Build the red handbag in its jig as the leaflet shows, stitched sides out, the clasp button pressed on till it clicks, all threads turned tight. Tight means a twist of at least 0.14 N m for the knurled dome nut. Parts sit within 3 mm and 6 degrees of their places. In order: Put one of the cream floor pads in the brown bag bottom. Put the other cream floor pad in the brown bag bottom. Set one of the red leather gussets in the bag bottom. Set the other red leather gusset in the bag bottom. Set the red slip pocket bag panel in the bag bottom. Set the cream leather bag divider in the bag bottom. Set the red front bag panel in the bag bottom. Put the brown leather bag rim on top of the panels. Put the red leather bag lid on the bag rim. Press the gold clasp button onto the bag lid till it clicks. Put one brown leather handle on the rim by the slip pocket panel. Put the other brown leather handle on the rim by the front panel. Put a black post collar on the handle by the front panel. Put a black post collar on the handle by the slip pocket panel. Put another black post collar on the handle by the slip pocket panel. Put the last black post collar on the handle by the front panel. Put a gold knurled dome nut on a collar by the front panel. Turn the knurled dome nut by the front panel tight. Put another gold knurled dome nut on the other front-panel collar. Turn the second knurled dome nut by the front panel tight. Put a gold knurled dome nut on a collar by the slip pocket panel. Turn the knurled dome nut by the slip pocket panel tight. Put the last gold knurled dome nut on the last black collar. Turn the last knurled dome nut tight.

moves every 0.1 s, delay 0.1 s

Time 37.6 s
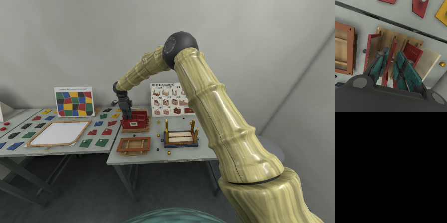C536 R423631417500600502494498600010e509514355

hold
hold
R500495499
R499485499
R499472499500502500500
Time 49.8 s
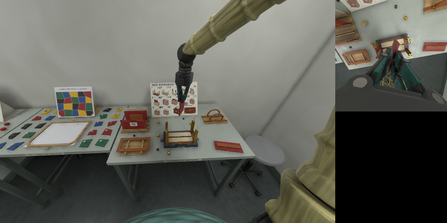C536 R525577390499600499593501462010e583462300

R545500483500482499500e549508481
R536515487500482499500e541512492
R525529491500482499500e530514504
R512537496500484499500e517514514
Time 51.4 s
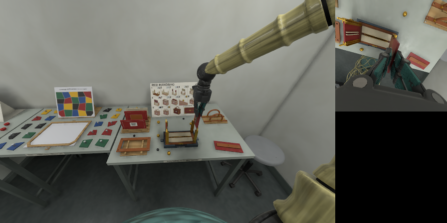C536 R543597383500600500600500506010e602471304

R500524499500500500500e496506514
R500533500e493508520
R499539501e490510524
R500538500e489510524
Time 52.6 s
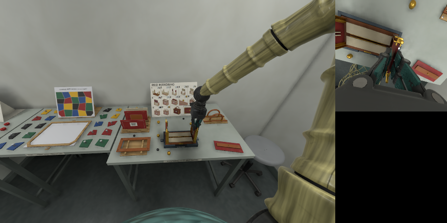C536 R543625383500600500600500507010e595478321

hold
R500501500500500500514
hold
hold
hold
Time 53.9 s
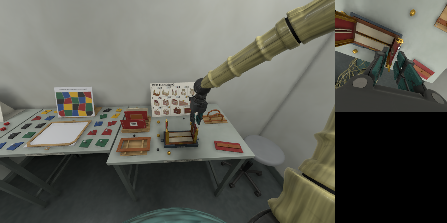C536 R541613384500600500598500518024e599476315

R452493522499480500500e480511529
R449500524499481500500e474513533
R449502522500482500500e472515533
R449502522500483501500e472516532
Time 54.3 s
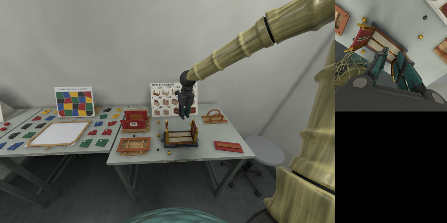C536 R519608394501600499588500548024e588482329

R449502522500483501500e471516531
R449503523500483501500e469517530
R449503523500482501500e469519528
R449502522500482501500e468520526
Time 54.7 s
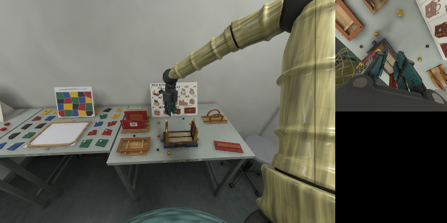C536 R500609403501600498574501567024e578487339

R449502522500483501500e467521525
R450503522500483501500
R450503523500483501500
R449503523500482501500
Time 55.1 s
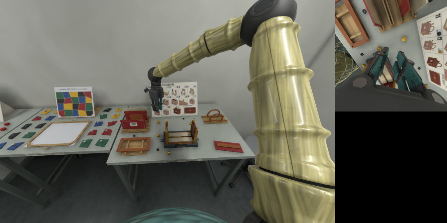C536 R475610414501600497551502586024e559499353

R449503523500482501500
R450503522500483501500e463529519
R450503523501483502500
R450505523501482502500
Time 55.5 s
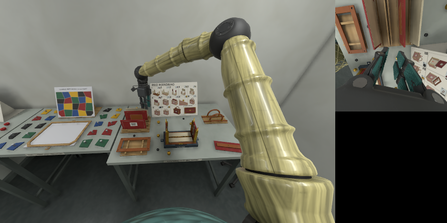C536 R456611422501600495530504595024e546508359

R455511520500481501500
R464520516501482501500
R477523511501486501500
R490517505501491501500
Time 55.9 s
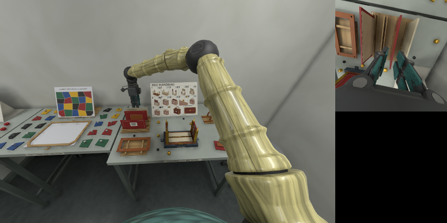C536 R436617431500600495500505600024e527524366

R498510501
hold
hold
hold
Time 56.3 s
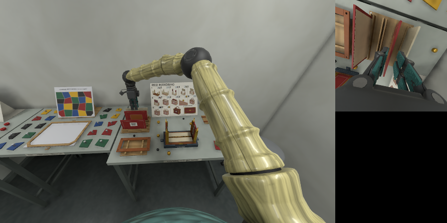C536 R434621432500600495494505600024e526526366

R499507499499499500500
R499515498499499499500e498511504
R499521498499499499500
R499522499
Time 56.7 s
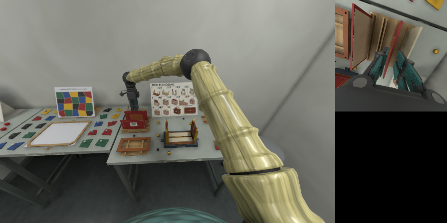C536 R434624432501600495494505600024e526528367

R500516499
R500510498
R500505499
hold
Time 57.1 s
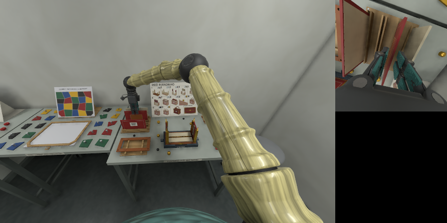C536 R434631431501600494493506600024e525532368

hold
hold
R500499500500500500476
hold
hold
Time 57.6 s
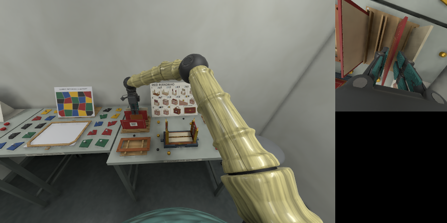C536 R434631431501600494493506600024e525532368

hold
hold
hold
R500494500
R499485500
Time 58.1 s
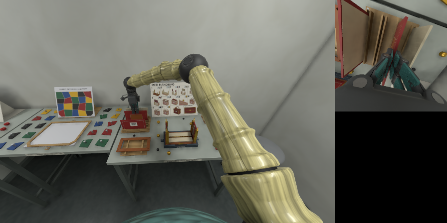C536 R434631431501600494493506600005e525531368

R499479500
R500479500500501500500
R504479499500507500500
R511477496501516499500e511480494
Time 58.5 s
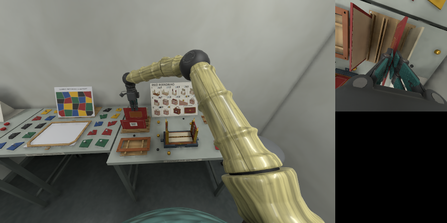C536 R434622431500600494497506600005e526526366

R521474491501524499500
R531471485500530499500
R539471482500534498500
R542472481500535498500
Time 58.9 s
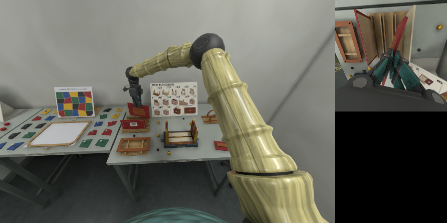C536 R444612427500600496533504594005e533516362

R543473480500535498500e532460476
R544473480500534498500
R543473480500534499500
R543473480500535499500
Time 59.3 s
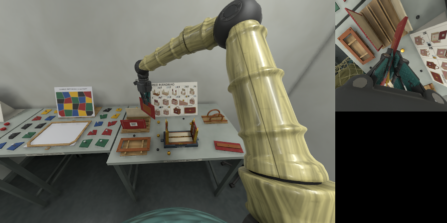C536 R463601418500600497576502565005e547497351

R543473480500535498500
R543473481500535498500e522467465
R543473481500535499500e521469463
R544474481500535499500e518469461
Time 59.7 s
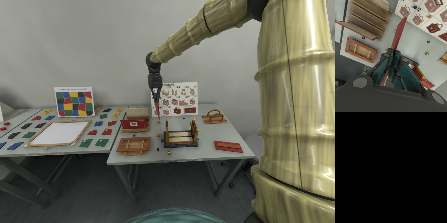C536 R482589410500600498598500517005e557481336

R544473480500535499500
R543473480500534499500
R543474480500535499500
R543476481500536499500
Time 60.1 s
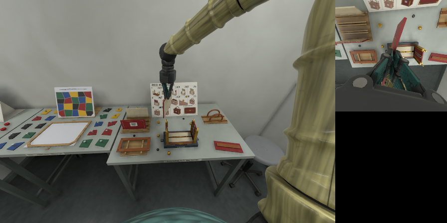C536 R501578402500600499594500466005e565468318

R539484482500537499500e500481461
R532498485500538499500e491485470
R523516490500539499500
R513534495500539500500
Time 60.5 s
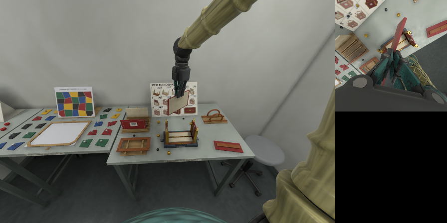C536 R517574395500600500561500420005e565459302

R506543498500535500500
R502542500500530500500e466505514
R500532500500522500500e475506513
R500520499500513500500e484505508
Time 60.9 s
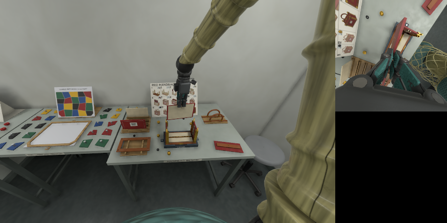C536 R519593393500600500512500401005e548460305

R500509499500506500500e492502504
Re497501502
R500500500
hold
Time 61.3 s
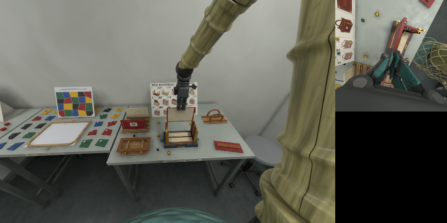C536 R519596393500600500506500400005e546460306

hold
R500496500
R501493501500501500500
R501494501
R500496501
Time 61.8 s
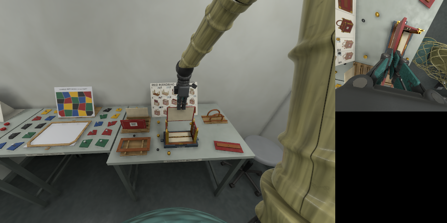C536 R520594394500600500506500400005e546460305

hold
hold
R500500499
hold
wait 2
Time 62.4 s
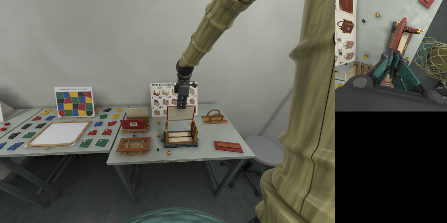C536 R520594394500600500506500400005e546460305

R500503500501500500500
R500507500
R500509500
R500510500
R500517500e501506511
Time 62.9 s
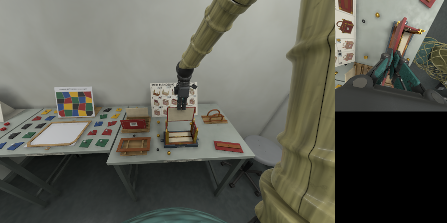C536 R520597394500600500506500400005e545461307

R499524500
R499533500
R500538500
R500538500
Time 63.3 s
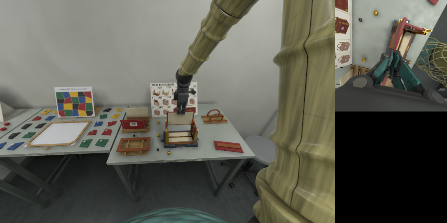C536 R520609394500600500506500400005e543466315

R500534499e497514522
R500524499e499510516
R500514499
R499509499
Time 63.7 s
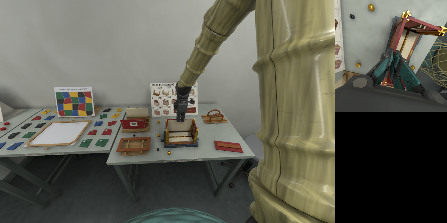C536 R520621394500600500506500400005e542470322

R500508499
R500504500
R500501500
hold
